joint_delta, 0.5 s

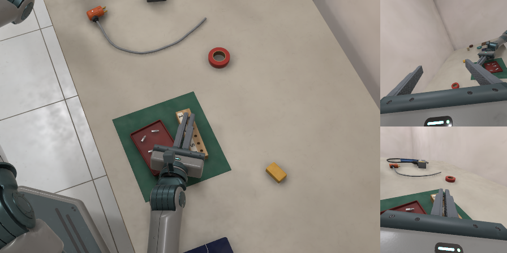R joints 20 46 -46 123 -152 21 20, 586 -84 53, 66 73 -20, 74 -67 0, 6. L joints 41 31 12 93 -75 90 -58, 656 295 320, 33 -94 -7, -91 -30 -29, 128. Torso joints 645. Camera 168 -772 1514, 25 40 -88, 86 -51 1

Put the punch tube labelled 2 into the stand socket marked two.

R492494511495520501475494
